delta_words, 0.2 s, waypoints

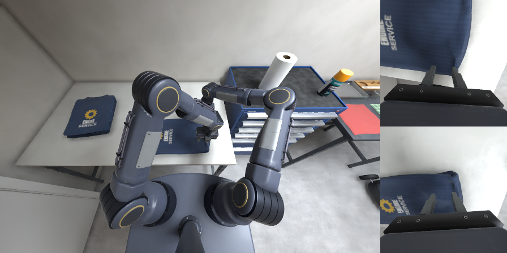R 73 673 504, -14 99 -3, 99 14 2, 40. L 74 673 334, -13 99 6, 99 13 2, 41. Base. Head 0 57. Camera 1586, 0 84 54, 100 0 0

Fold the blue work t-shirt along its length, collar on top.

R left 60 up 10 ccw 1 tipright 4 open 9 L left 60 up 10 ccw 1 tipright 4 open 9 B500500500
